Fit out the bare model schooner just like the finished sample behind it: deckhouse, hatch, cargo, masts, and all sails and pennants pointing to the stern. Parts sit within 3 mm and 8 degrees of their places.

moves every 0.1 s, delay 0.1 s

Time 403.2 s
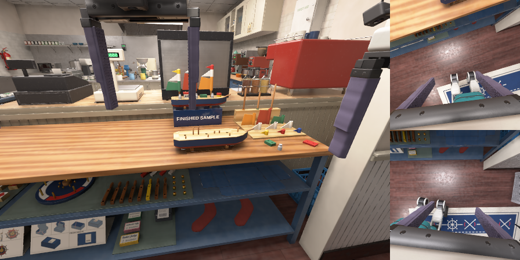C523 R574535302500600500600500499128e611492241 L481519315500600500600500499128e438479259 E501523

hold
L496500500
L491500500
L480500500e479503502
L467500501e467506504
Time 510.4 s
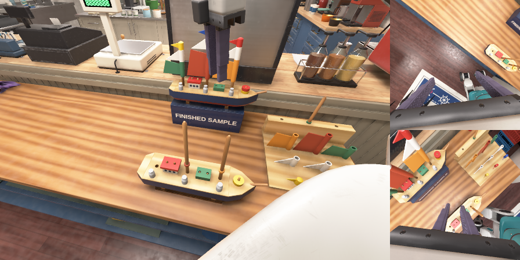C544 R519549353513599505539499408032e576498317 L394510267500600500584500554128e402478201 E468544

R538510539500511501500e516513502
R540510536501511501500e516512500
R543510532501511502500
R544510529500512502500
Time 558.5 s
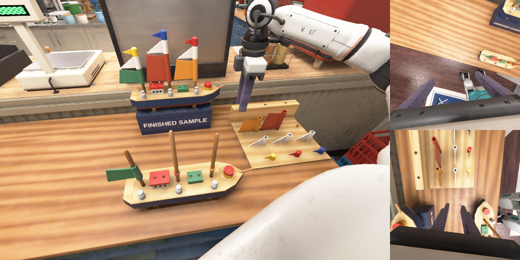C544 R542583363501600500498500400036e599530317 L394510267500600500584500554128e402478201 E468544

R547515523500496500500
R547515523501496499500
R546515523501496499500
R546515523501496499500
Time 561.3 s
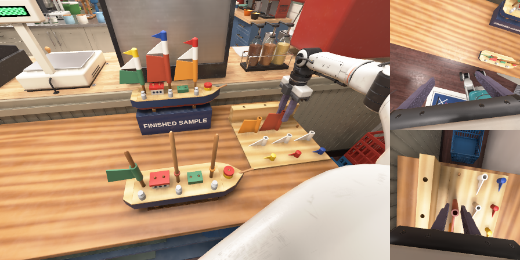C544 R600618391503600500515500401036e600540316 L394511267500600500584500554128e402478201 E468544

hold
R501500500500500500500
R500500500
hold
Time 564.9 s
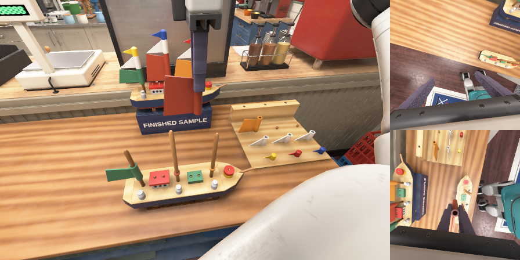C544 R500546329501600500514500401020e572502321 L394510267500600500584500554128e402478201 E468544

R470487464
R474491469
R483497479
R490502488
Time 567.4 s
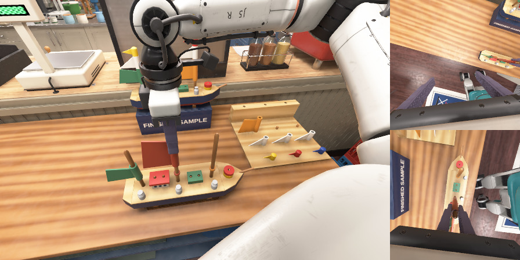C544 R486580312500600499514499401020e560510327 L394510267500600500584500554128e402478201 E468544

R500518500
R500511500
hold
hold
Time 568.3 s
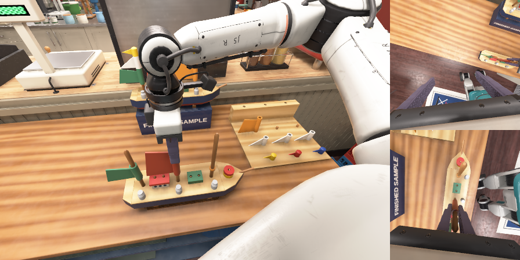C544 R486588312500600500514500401030e559513328 L394510267500600500584500554128e402478201 E468544

hold
hold
R500496500
R500490500
R499480500e501488496
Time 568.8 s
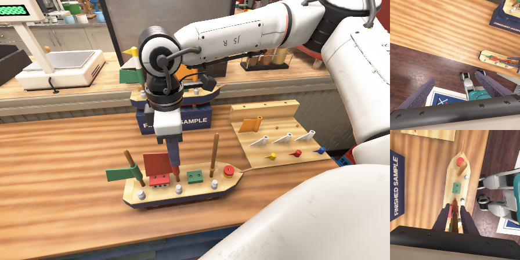C544 R486587312500600499514499401033e559513328 L394510267500600500584500554128e402478201 E468544

R500467501
R500458500
R500453500
R500450501500500499503
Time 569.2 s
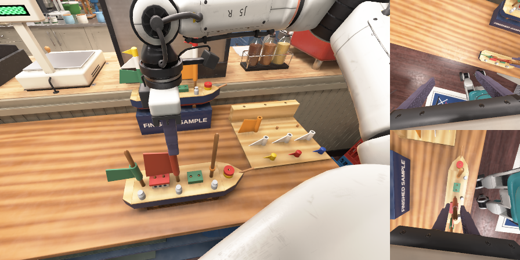C544 R486572312500600500514500401033e560505325 L394510267500600500584500554128e402478201 E468544

R501448501
R508455506e505483490
R518467516
R528486525
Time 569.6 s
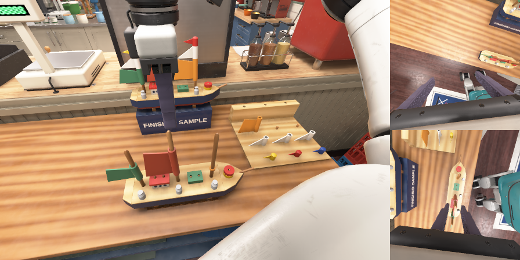C544 R487553313501600500514500401036e561499322 L394510267500600500584500554128e402478201 E468544

R535507530
R538522532
R538527532
R537528531e533521497
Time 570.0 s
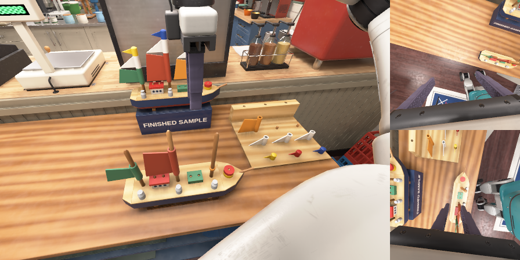C544 R503555327500600499514499401036e578508322 L394510267500600500584500554128e402478201 E468544

R537528531e531520495
R537528532501499499500e527521495
R537528532e526520493
R536528532
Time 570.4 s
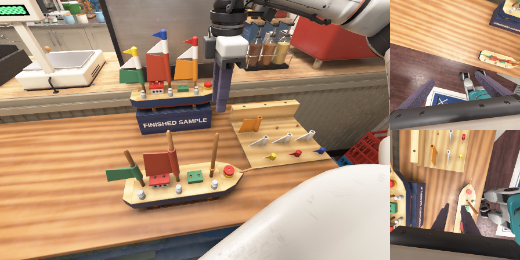C544 R518566339501600499514499401036e588515321 L394510267500600500584500554128e402478201 E468544

R536528531
R537528531
R537527532
R537527532
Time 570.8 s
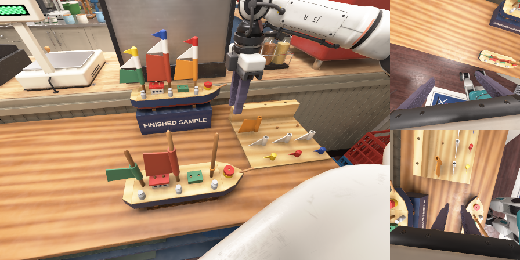C544 R536580355501600499515499401036e599525316 L394510267500600500584500554128e402478201 E468544

R537528532
R537528532501500499500
R537528532
R536528531e501505500
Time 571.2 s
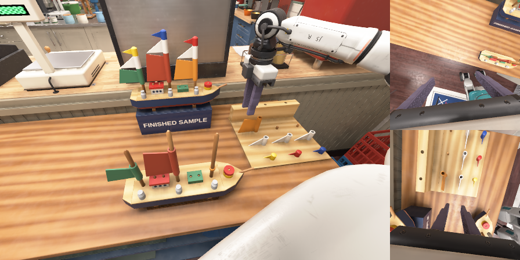C544 R552592369502600499515499401036e602530314 L394510267500600500584500554128e402478201 E468544

R536528531e498502502
R534527530
R529526527
R521522521
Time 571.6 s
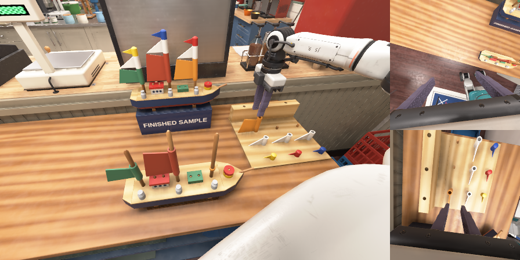C544 R568604382502600499515499401036e600531316 L394510267500600500584500554128e402478201 E468544

R512516513
R505510506
hold
hold
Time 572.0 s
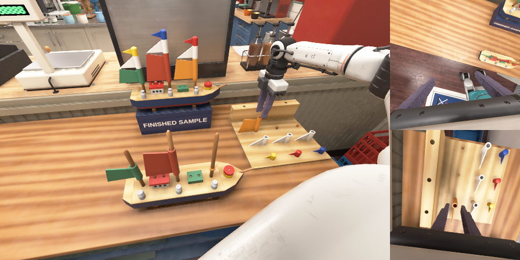C544 R573611387502600500515499401036e598533317 L394510267500600500584500554128e402478201 E468544

hold
R500504500
R500508500
R500514500
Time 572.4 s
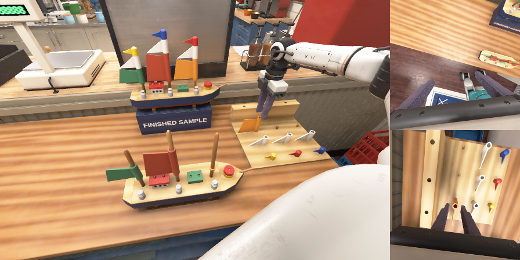C544 R573611387502600500515500401036e599533317 L394510267500600500584500554128e402478201 E468544

R500518500
R501520500
R501519500
R500516500
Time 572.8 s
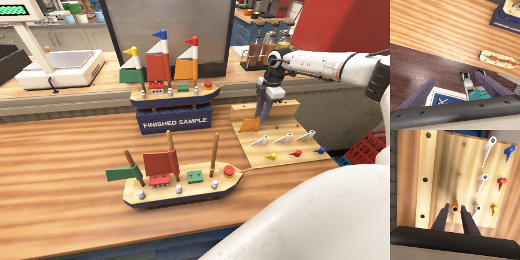C544 R573619387502600500515500401036e598535318 L394510267500600500584500554128e402478201 E468544

R500511500
R500505500
hold
hold
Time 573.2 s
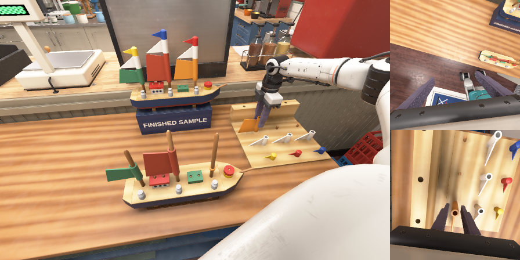C544 R573624387502600500515500401036e597536319 L394510267500600500584500554128e402478201 E468544

R500500500500501499464
hold
R500500500500500500500
hold
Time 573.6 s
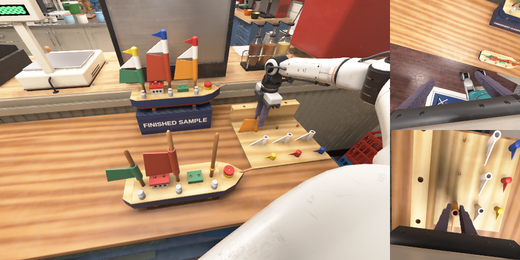C544 R573624387503600500514500401020e597536319 L394510267500600500584500554128e402478201 E468544

R500500500
hold
R500497500
R500491500
R499480500
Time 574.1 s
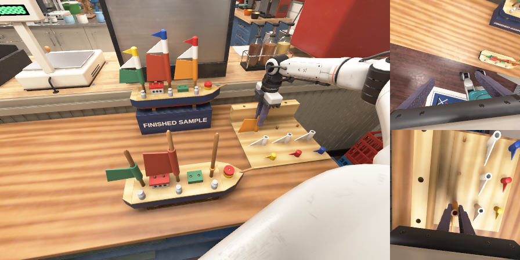C544 R573623387503600500514500401020e597536319 L394510267500600500584500554128e402478201 E468544

R499469499
R495460497
R489454494
R480454490
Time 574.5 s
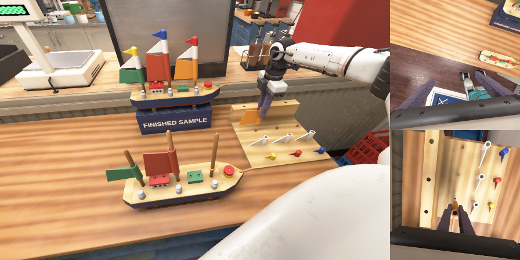C544 R572608386502600501514500401020e599533317 L394510267500600500584500554128e402478201 E468544

R471459486e498486500
R464466482e496487501
R459473480499499501500e494488502
R457476478e492491504
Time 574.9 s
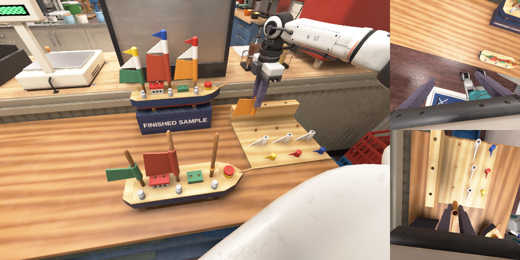C544 R556590378502600501515500401020e598527317 L394510267500600500584500554128e402478201 E468544

R457476477e490490505
R459477475
R461477472
R465476468
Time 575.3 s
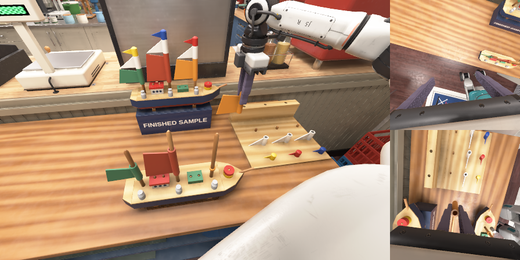C544 R538580367502600501515500401020e594522319 L394510267500600500584500554128e402478201 E468544

R468475465499500501500
R471475463
R474475460
R478476457499500501500
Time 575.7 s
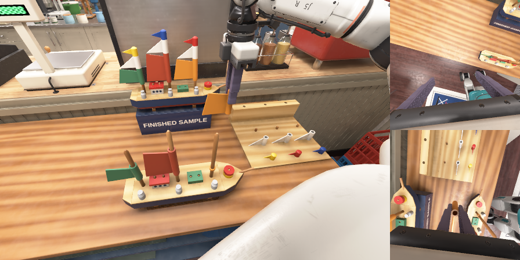C544 R525569351502600501515500401020e591518320 L394510267500600500584500554128e402478201 E468544

R482476455e498486497
R485477455
R486477454
R486479456
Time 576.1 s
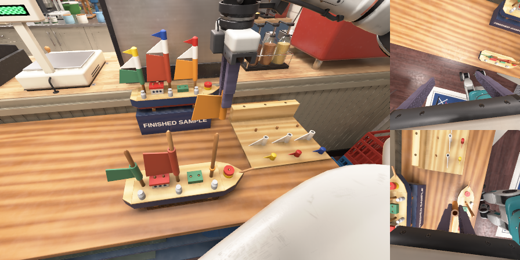C544 R519560334501600501515501401020e589514319 L394510267500600500584500554128e402478201 E468544

R487483460
R490489468499500501500
R494497480
R497501490
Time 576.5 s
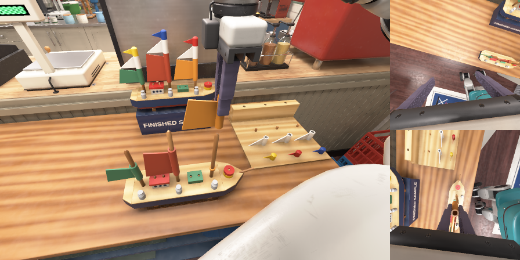C544 R514554317500600501515501401020e586508319 L394510267500600500584500554128e402478201 E468544

R498501496
hold
hold
hold
R500504500
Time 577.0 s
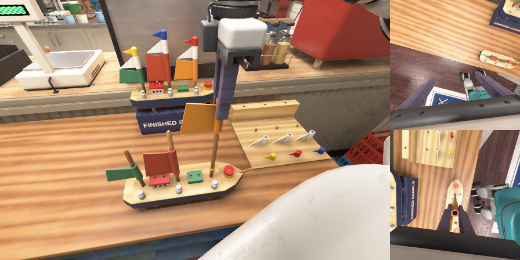C544 R513554316500600500515500401020e585508319 L394510267500600500584500554128e402478201 E468544

R500508500500501499500
R500510500e501499499
R500511500500500500500
R500515500
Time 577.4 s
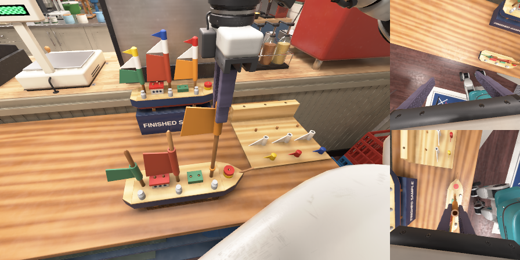C544 R513557316501600500514500401020e586508319 L394510267500600500584500554128e402478201 E468544

R500521500
R500528500
R500533500
R500535500
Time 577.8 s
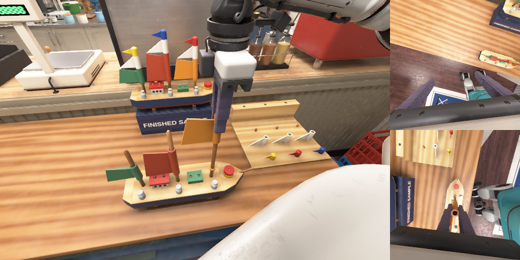C544 R513566316501600500514500401020e587511320 L394510267500600500584500554128e402478201 E468544

R500535500
R500535500
R500535500e501510502
R500531500
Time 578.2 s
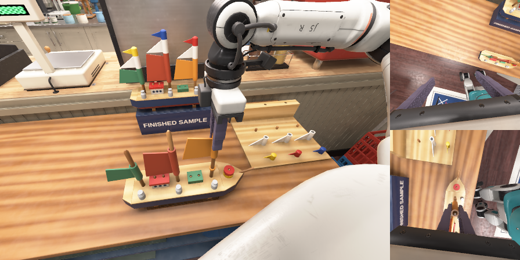C544 R513581316501600500514500401020e587518321 L394510267500600500584500554128e402478201 E468544

R500526500
R500519500
R500511500
R500505500
